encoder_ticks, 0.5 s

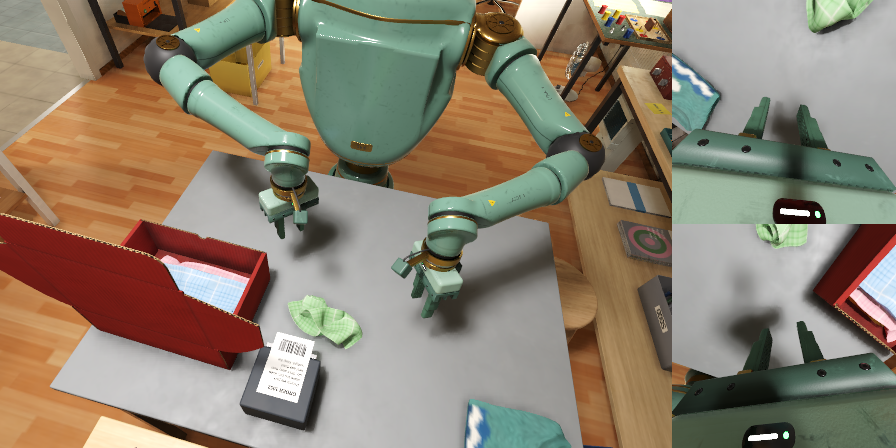R joints 99 27 -103 100 114 -92 56, 478 -96 134, 2 0 -100, 71 -70 2, 36. L joints 84 38 -86 91 97 -95 19, 570 208 120, 21 3 -98, -87 -45 -20, 39. Torso joints 307. Base. Camera 943 77 784, -61 -10 -79, -23 97 6
3171,2351,875,3183,3344,1003,2680,36,3007,2484,1073,3081,3149,965,2269,39,307,0,0,2048

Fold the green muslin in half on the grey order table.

3189,2312,853,3123,3357,1034,2881,36,3007,2484,1073,3081,3149,965,2269,39,307,0,0,2048
